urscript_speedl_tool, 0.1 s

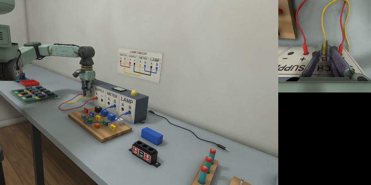R -284 325 1007, 1 100 1, -76 0 65, 10. Base. Camera 392, 2 27 96, 100 -9 0

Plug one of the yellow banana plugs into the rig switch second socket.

speedl(in_tool([0.009, 0.002, 0.000, 0.00, 0.00, 0.00]), a=5)
rq_move(199)
set_base([0.000, 0.000, 0.00])
